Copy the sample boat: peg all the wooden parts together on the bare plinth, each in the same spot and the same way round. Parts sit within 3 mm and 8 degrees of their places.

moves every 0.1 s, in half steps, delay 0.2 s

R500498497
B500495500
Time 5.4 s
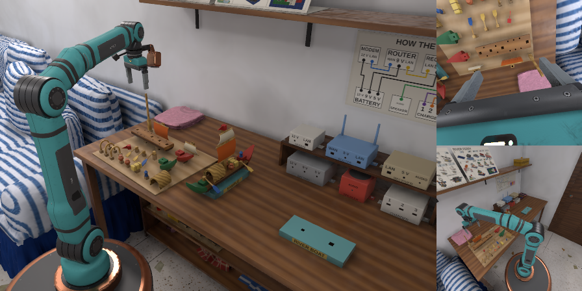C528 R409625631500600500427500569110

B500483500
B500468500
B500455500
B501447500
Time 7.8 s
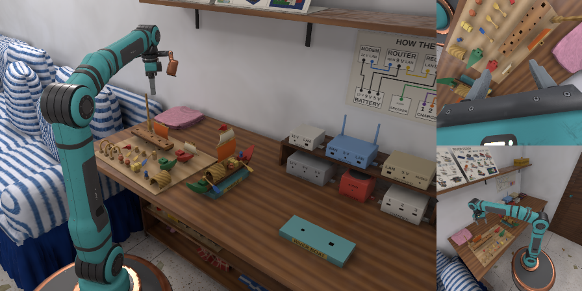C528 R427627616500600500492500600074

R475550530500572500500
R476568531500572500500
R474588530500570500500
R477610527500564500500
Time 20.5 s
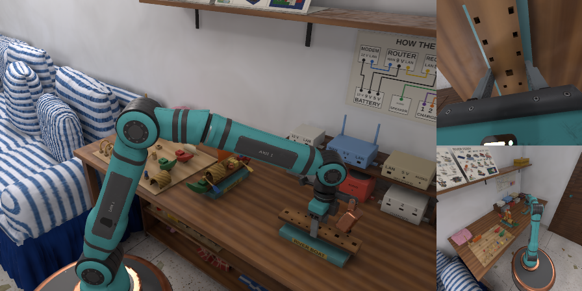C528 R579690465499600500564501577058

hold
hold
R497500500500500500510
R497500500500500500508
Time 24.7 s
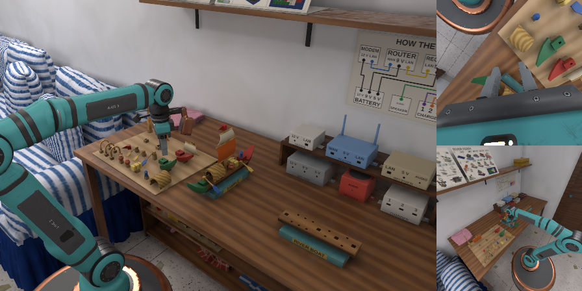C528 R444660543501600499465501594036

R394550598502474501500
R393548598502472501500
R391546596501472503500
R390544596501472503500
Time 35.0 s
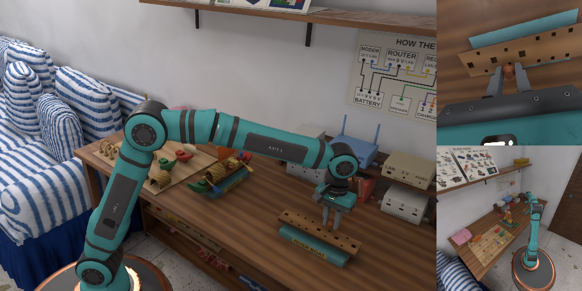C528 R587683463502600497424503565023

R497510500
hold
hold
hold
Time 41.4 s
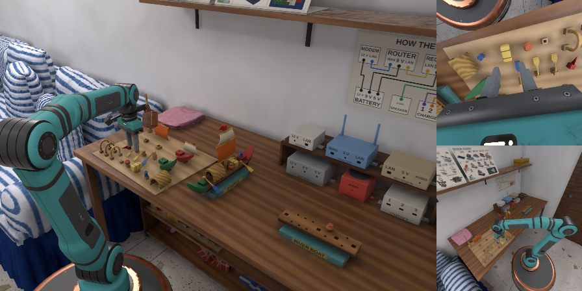C528 R407674574501600500427501568036

R480552513
R491536505
R496520501
hold
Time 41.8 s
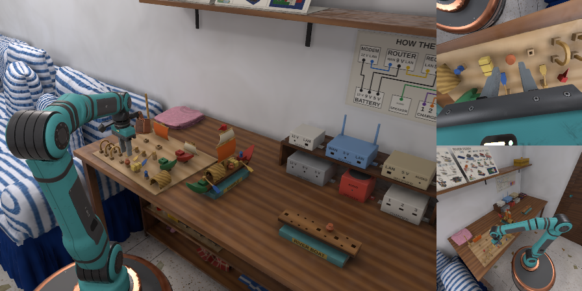C528 R400684579500600500427500568036

hold
hold
hold
hold
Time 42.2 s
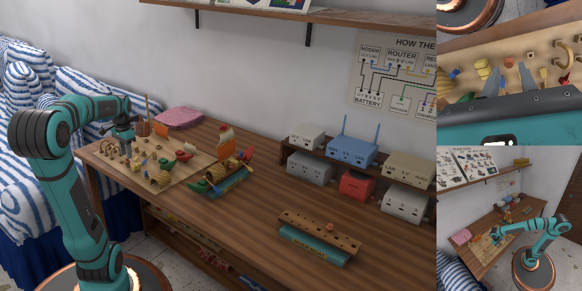C528 R400686579500600500427500568036

R500498497
R502500496
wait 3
R500518500
R500536500
R499546499
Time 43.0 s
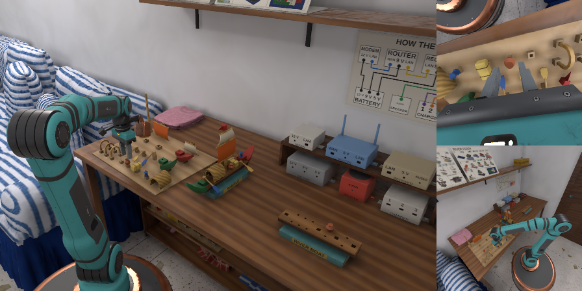C528 R400687579500600500427500568036

R499542499
R499530499
R499518499
R500510497
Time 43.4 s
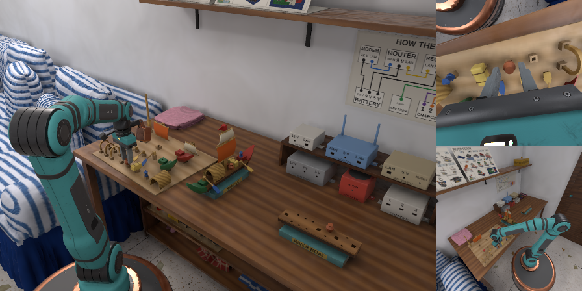C528 R400694579500600500427500568036

hold
hold
hold
R499498499500502500464
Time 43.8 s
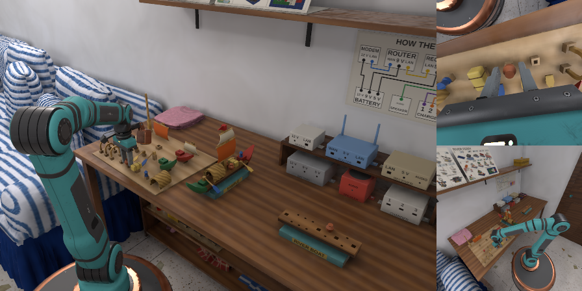C528 R400696579500600500427500568036

hold
hold
hold
hold
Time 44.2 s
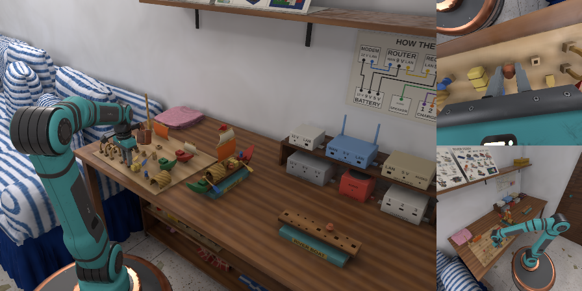C528 R400696579500600500427500569023

hold
R500480497
R500462497
R507434493
R517414486
R539402471
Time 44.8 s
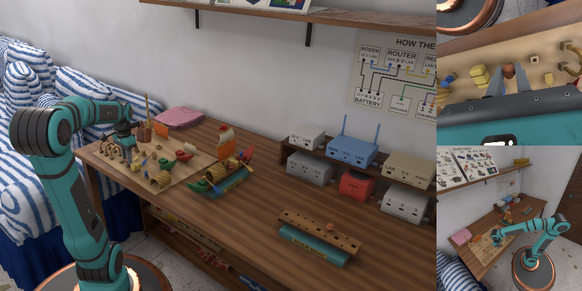C528 R400691578500600500427500569023

R561404454500498500500
R581414437
R596430424
R603446414
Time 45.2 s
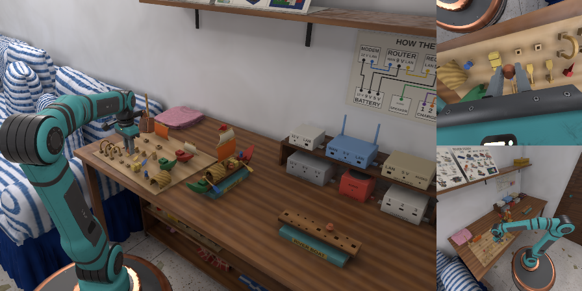C528 R409676573499600500427499568023

R606458409
R607468403497498497500
R607472400
R606476399
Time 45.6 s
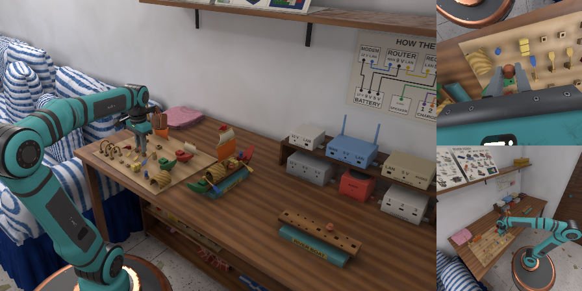C528 R425668559499600501427499568023

R605478398
R605478398
R605478398
R605478398
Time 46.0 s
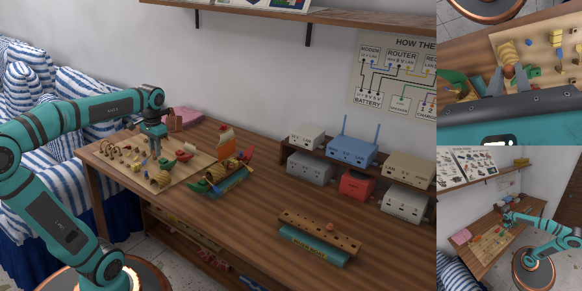C528 R442665543499600500426499568023

R606480400497498497500
R609482400
R611484402
R614488405
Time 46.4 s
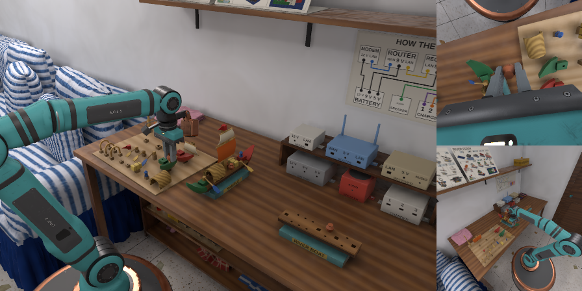C528 R459661527500600500426500567023

R615490407
R619496408
R622500411497498497500
R623504416
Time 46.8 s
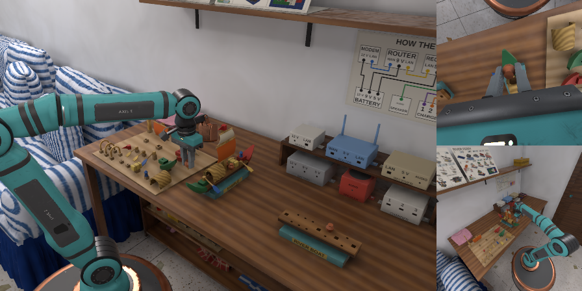C528 R477660513500600500426500567023

R624508420
R627512424
R630516427
R630518430
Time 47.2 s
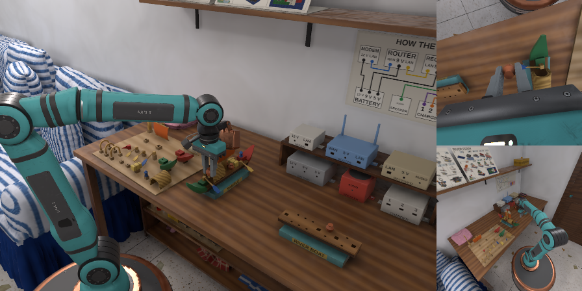C528 R497660500501600499425501567023

R631522434499498499500
R631524437
R633528439
R633528439
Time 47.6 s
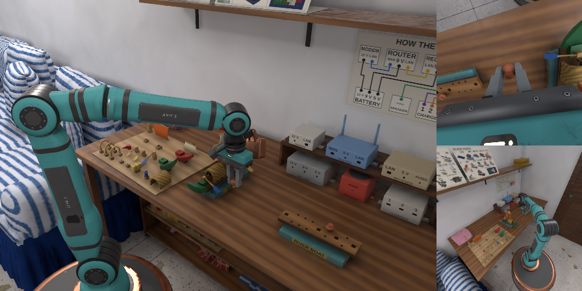C528 R518664490501600499425501566023

R631528441499498498500
R630526442
R629526441
R629524438
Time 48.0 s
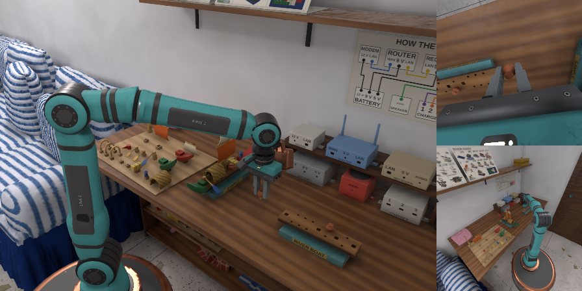C528 R539668480501600499424501566023

R628522437
R627520436499498498500
R625520434
R618522435
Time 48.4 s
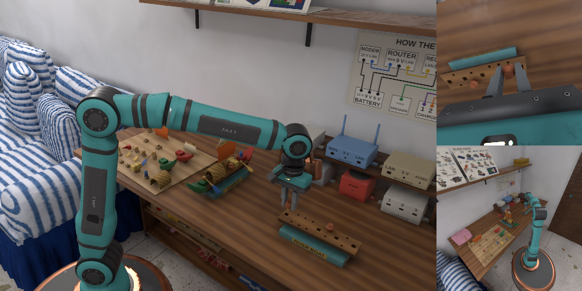C528 R560672470501600499424501565023

R607528438
R582534449497500497500
R557538462
R530534477
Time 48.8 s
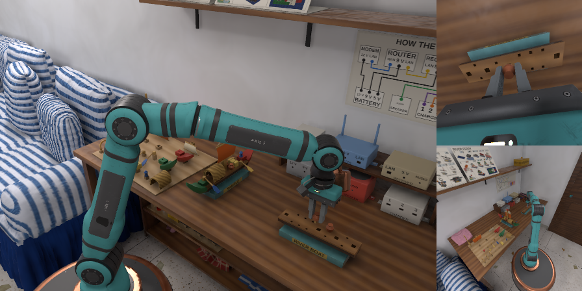C528 R578677460501600499424502565023

R514526488
hold
hold
R498500501
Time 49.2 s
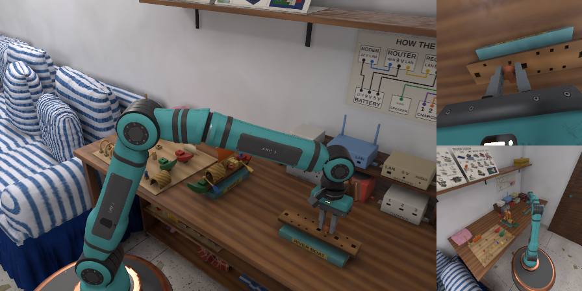C528 R582682457502600498424503565023

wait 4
R496496501
hold
hold
hold
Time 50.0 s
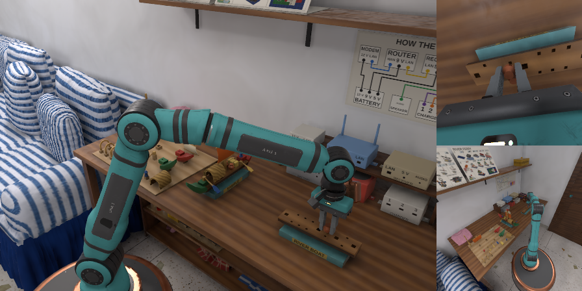C528 R582682458502600498424503565023

hold
R497500500
R497506500
R497508500
R497510500
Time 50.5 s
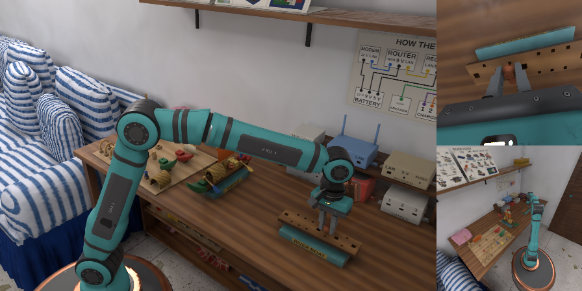C528 R582683458502600498424503565023

R497510500
R497510500
hold
hold
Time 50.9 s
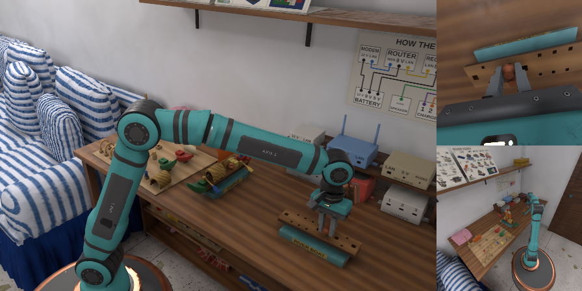C528 R582685458502600498424503565023

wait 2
R497502500
R497506500
R497510500
R497510500
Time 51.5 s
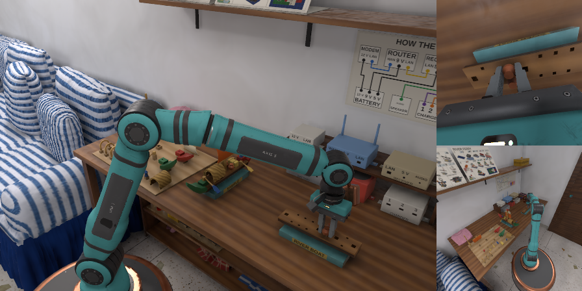C528 R582686458502600498424503565023

hold
hold
hold
R497500500500500500510
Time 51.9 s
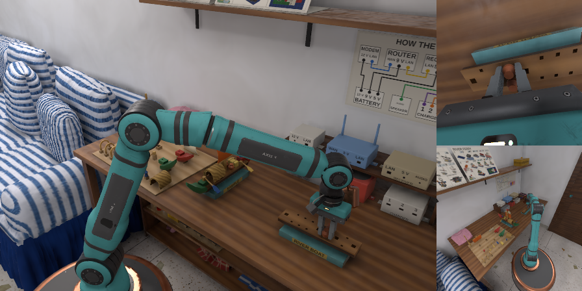C528 R582687458502600498424503565023

hold
hold
hold
hold
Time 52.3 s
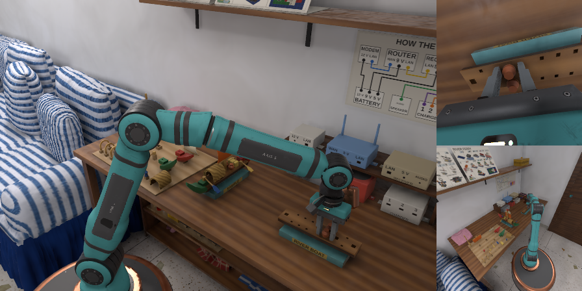C528 R582688458502600498424503565033

hold
R497486500
R497474500
R498460501
R497452503
R485446513
R467444526
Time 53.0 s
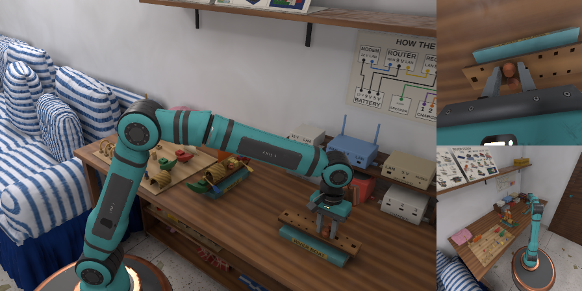C528 R582684458502600498424503565033

R439446549
R415450570
R396458585
R389460592503500500491
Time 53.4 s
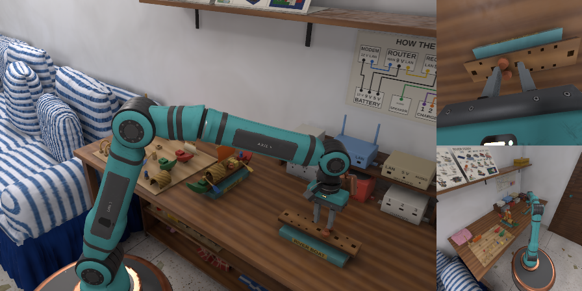C528 R577676463502600498424503565033

R386460594
R386458594503502500500
R388454593
R388450593
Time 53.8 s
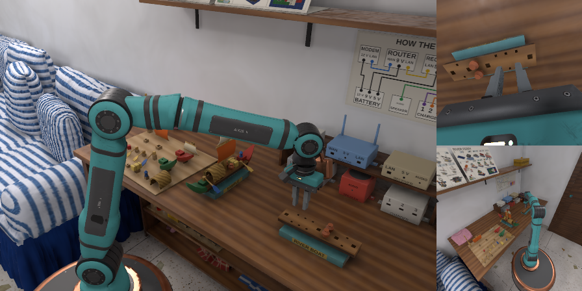C528 R559670477502600498424503565024

R390448593
R390446593
R390444593503500500500
R390444593
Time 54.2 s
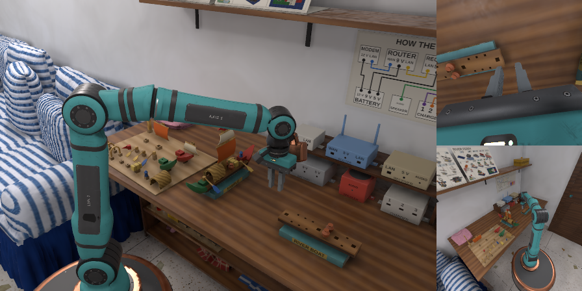C528 R542662492502600498424503565024

R389446591503502500500
R387450593
R387454593
R386458595
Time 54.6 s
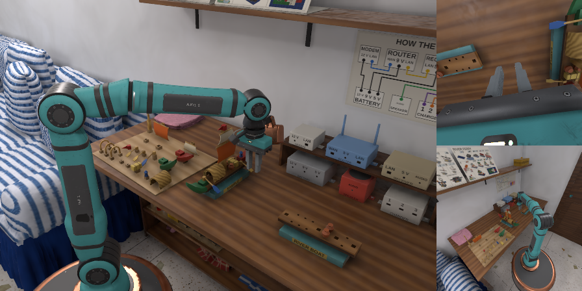C528 R525654507503600499425503566024

R385464596503500500500
R385472597
R384478598503502500500
R384486598
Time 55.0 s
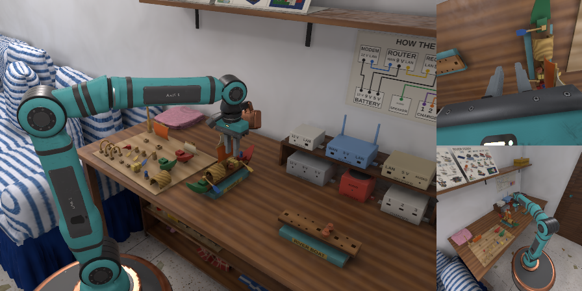C528 R507648522503600499425503566024

R384496598
R383504597
R385512599504500502500
R383520598
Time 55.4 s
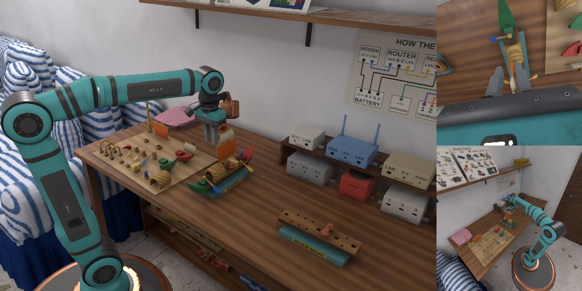C528 R488646538503600500426503567024

R386528598
R388534597503502500500
R388540594
R388542594
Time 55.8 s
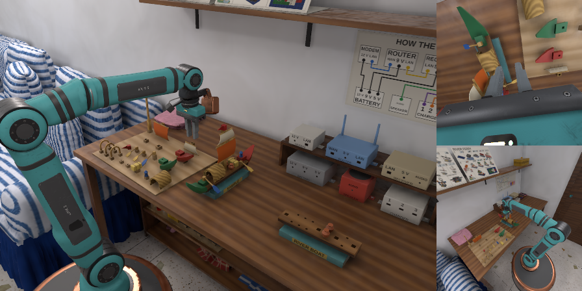C528 R470650554503600501426502567024

R389546595
R389548595
R389550595504502502500
R389548595
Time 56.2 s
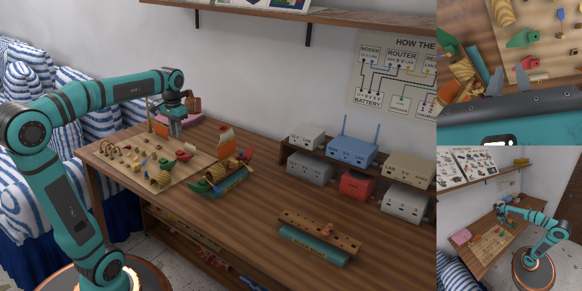C528 R453657569504600501426502567024

R389546595
R388544594
R387544596
R387542596
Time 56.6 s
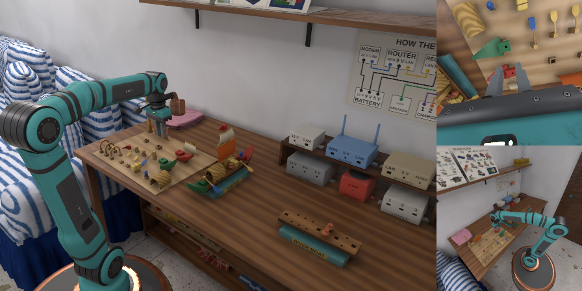C528 R435665584504600502427501568024

R387546596
R390550593504502502500
R400560586
R413568574
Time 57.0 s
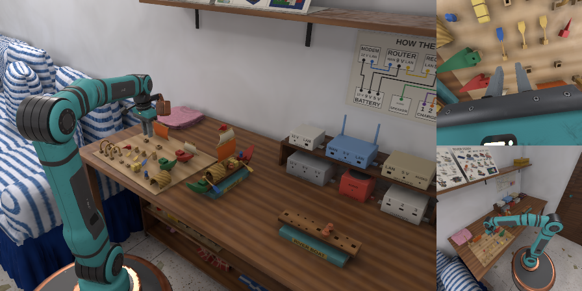C528 R418672599504600502427501568024

R438570554
R461568532
R481554515
R491538506
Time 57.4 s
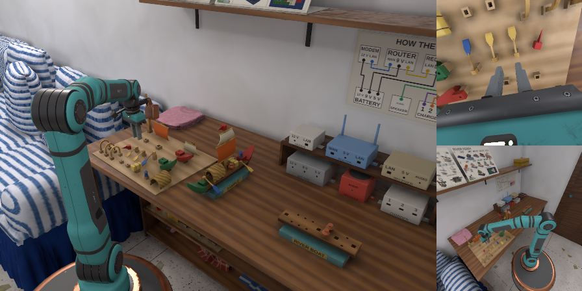C528 R405682610504600503427500569024

hold
R499508499
hold
hold
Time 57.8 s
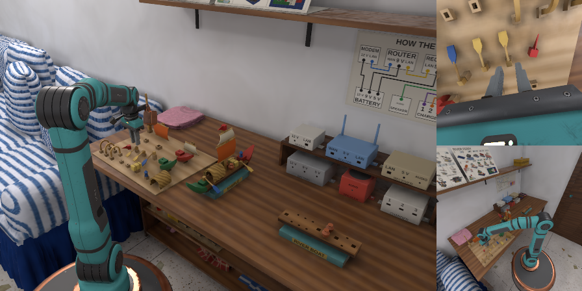C528 R403689611503600504427500569024

hold
hold
hold
R503498497
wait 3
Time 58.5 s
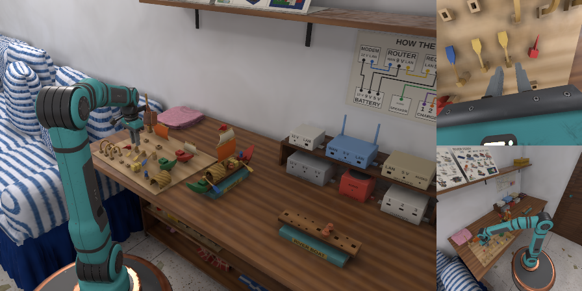C528 R403689611503600504427500569024

hold
R500512497
R500526497
R500532497
R501530499
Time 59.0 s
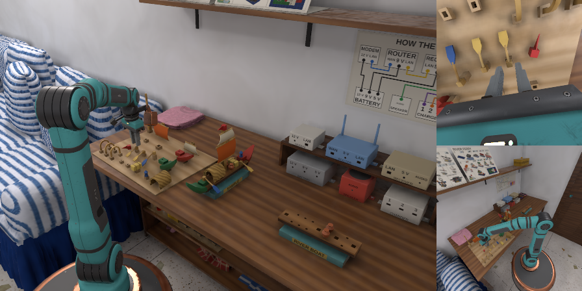C528 R403690611503600504427500569024

R501520499
R501512499
R500506497
hold
